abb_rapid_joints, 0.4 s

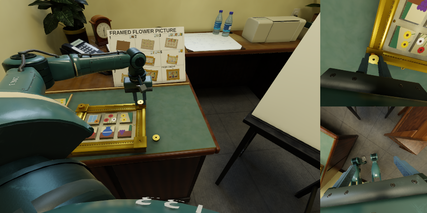R joints 116 50 -92 116 -67 98 -112, 373 -185 1047, 0 0 -100, 0 -100 0, 110. L joints 67 70 -77 89 82 -82 -117, 455 435 816, 0 0 -100, -69 72 0, 25. Torso joints 340. Base. Head 37 43. Camera 95 51 1273, 58 44 -68, 61 -80 0
T_ROB_R: MoveAbsJ [115.6,49.7,-92.4,116.5,-67.5,97.8,-112.0], vmax, fine, tool0;
T_ROB_R: g_MoveTo 110.0;
T_ROB_L: MoveAbsJ [67.5,69.6,-77.0,89.0,82.3,-81.7,-117.3], vmax, fine, tool0;
T_ROB_L: g_MoveTo 25.1;
Set_torso [339.6];
Set_base [0.0,0.0,0.0];
Set_head [37.3,43.0];

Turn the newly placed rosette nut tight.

T_ROB_L: MoveAbsJ [69.5,69.9,-79.7,89.3,83.1,-80.9,-163.0], vmax, fine, tool0;
T_ROB_L: g_MoveTo 0.0;
Set_base [-0.1,-0.1,0.0];
Set_head [37.1,43.0];
